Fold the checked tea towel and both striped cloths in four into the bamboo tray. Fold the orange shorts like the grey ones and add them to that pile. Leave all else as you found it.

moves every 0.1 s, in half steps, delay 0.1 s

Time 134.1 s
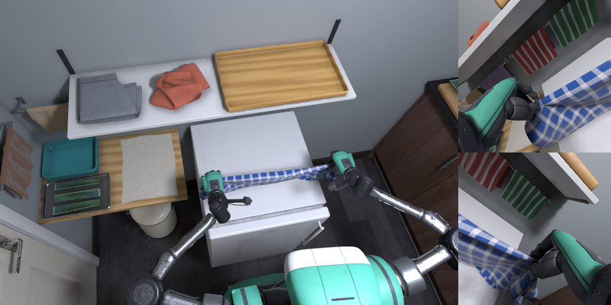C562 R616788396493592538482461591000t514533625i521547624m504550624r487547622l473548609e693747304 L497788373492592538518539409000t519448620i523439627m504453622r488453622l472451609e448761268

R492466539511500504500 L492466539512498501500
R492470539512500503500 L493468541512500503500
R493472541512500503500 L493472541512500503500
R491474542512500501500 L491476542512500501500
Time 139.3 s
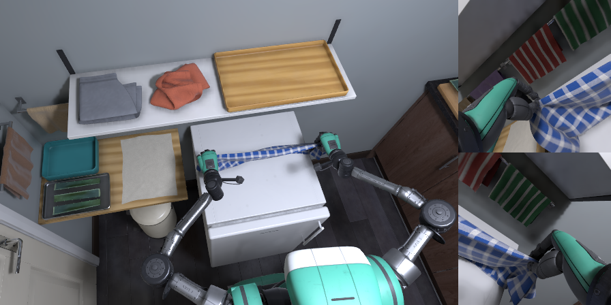C562 R610800424491587549483450585000t514533625i521547624m504550624r487547622l473548609e678743323 L491800401490587549517550415000t519448620i523439627m504453622r488453622l472451609e454767284

R506524475493500499500 L506524475495500498500
R506524475 L505524473495500498500
R505524473496500500500 L505524473493500499500
R505524473493500499500 L505524473493500499500
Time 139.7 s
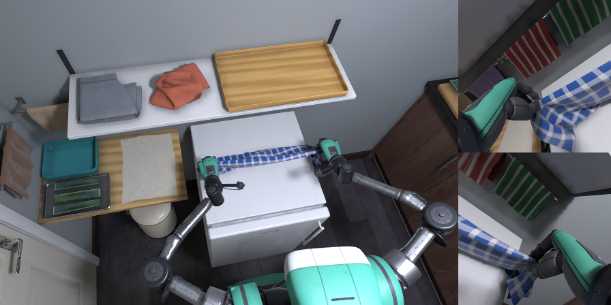C562 R611804419492588546483453587000t514533625i521547624m504550624r487547622l473548609e679744322 L493804396491589546517546413000t519448620i523439627m504453622r488453622l472451609e453767282

R505524473493500499500 L505524473
R505524473495498498500 L505524473495500498500
R505522473495500498500e514512489 L505522473493500499500
R507522472493500499500 L505522473493500499500
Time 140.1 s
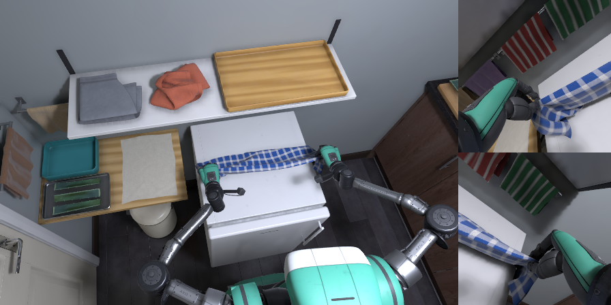C562 R612810413492590542482457589000t514533625i521547624m504550624r487547622l473548609e681745320 L494810390492590542518543411000t519447620i523439627m504453622r488453622l472451609e451769279

R507522472493500499500 L505524473493500499500
R505520473495500498500 L505522473493500499500
R505522473493500499500 L504522471493500499500
R505522473493500499500 L504520471493500499500
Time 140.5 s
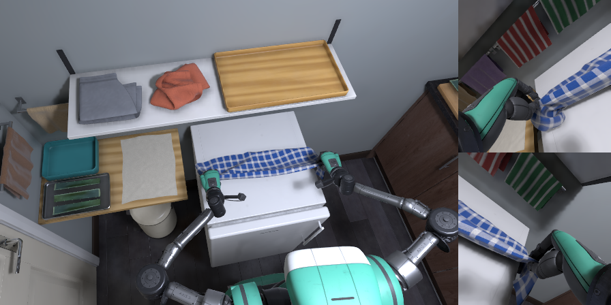C562 R614814407493592538482461591000t514533625i521547624m504550624r487547622l473548609e684747318 L495815384493593537518538409000t519447620i523439627m504453622r488453622l472451609e451769277

R507522472493500499500 L507522472493500499500e497498490
R506522471493500499500 L507522472493500499500e497498490
R506520471493500499500 L506520471493500499500e496498487
R506520471492500497500 L503522470493500499500e496500487
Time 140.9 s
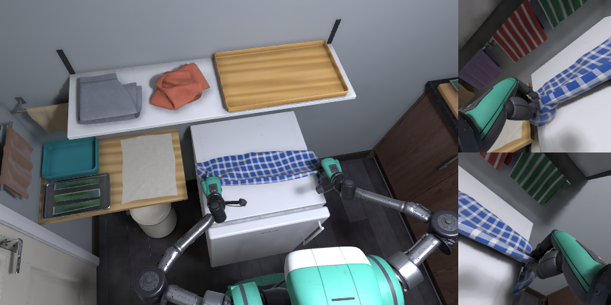C562 R615820400494594533482467593000t514533625i521547624m504550624r487547622l473548609e686749316 L496820377493595532518533407000t519447620i523439627m504453622r488453622l472451609e450769274

R504518471 L506520471495500498500
R506518471493500499500 L506518471493500499500
R506518471493500499500 L506516471493500499500
R506516471493500499500e515516484 L506516471493500499500
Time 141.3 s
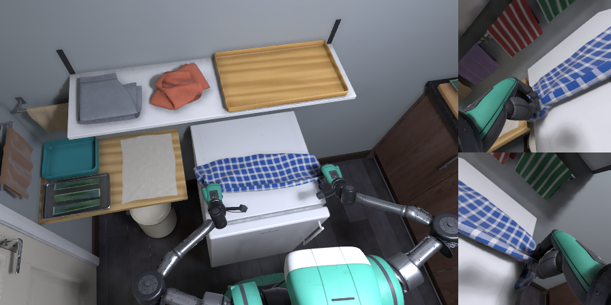C562 R616823395495596528482471594000t514533625i521547624m504550624r487547622l473548609e688750314 L497824372494596528518529406000t519447620i523439627m504453622r488453622l472451609e449770272

R507516468493500499500e515516481 L507516468493500499500
R507514468493500499500 L505514469493500499500m501505497
R507512468493500499500 L507512468493500499500
R507512468492500497500 L506514466493500499500
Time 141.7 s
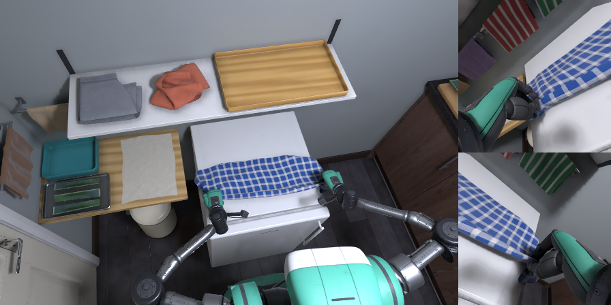C562 R617827387496597523482476595000t514533625i521547624m504550624r487547622l473548609e691753310 L499827364495597523519524405000t519447620i523439627m504453622r488453622l472451609e448770268

R507512468492500497500 L506512466492500497500
R507510468495500498500 L506510466492500497500
R506510466495500498500 L506510466493500499500
R508510465493498499500 L506510466494500501500
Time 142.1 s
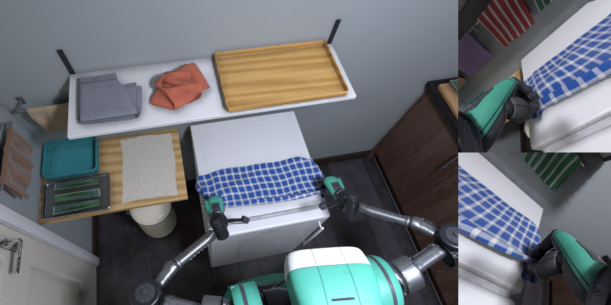C562 R619829381497598519481480596000t514533625i521547624m504550624r487547622l473548609e693755307 L500829358497598518519519404000t519447620i523439627m504453622r488453622l472451609e447770265

R507508468493500499500 L506508466495500498500
R506508471 L506508471495500498500
R504506476497500499500 L504506476496500500500
R504502480497500499500 L504504480496500500500
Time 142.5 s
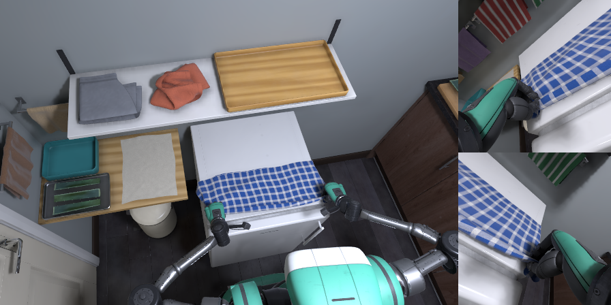C562 R620831374498599516481484597000t514533625i521547624m504550624r487547622l473548609e695759302 L501831351497599515519515403000t519447620i523439627m504453622r488453622l472451609e447770262

R503502488497500499500 L502502486
R501502493
hold
hold
